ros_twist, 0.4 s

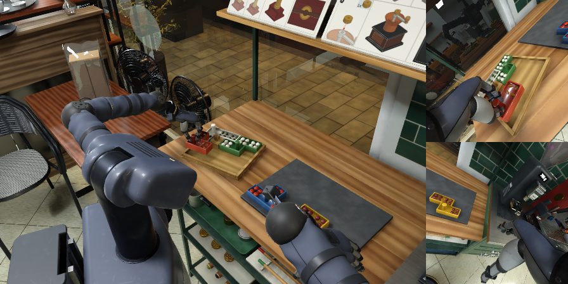R 404 -76 1090, 0 0 -100, 100 0 0, 96, tips 15 -12 123, 21 106 124, 4 106 125, -13 107 122, -28 104 102. L 312 677 939, 6 -4 -100, -99 -11 -5, 7, tips 16 -35 124, 24 -57 126, 7 -58 125, -10 -42 56, -22 -42 51. Base. Camera 90 -434 1761, 21 77 -60, 95 -31 -7

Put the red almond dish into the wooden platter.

right_twist: {linear: {x: 0.000, y: 0.000, z: 0.000}, angular: {x: 0.00, y: 0.00, z: 0.00}}
right_gripper: {position: 0.096}
right_thumb: {thumb_x: 0.000, thumb_y: 0.000, thumb_z: 0.000}
right_index: {index_x: 0.000, index_y: 0.000, index_z: 0.000}
right_middle: {middle_x: 0.000, middle_y: 0.000, middle_z: 0.000}
right_ring: {ring_x: 0.000, ring_y: 0.000, ring_z: 0.000}
right_little: {little_x: 0.000, little_y: 0.000, little_z: 0.000}
left_twist: {linear: {x: -0.013, y: 0.015, z: -0.019}, angular: {x: 0.00, y: 0.00, z: 0.00}}
left_gripper: {position: 0.000}
left_thumb: {thumb_x: 0.000, thumb_y: 0.000, thumb_z: 0.000}
left_index: {index_x: 0.000, index_y: 0.000, index_z: 0.000}
left_middle: {middle_x: 0.000, middle_y: 0.000, middle_z: 0.000}
left_ring: {ring_x: 0.000, ring_y: 0.000, ring_z: 0.000}
left_little: {little_x: 0.000, little_y: 0.000, little_z: 0.000}
cmd_vel: {linear: {x: 0.000, y: 0.000}, angular: {z: 0.000}}
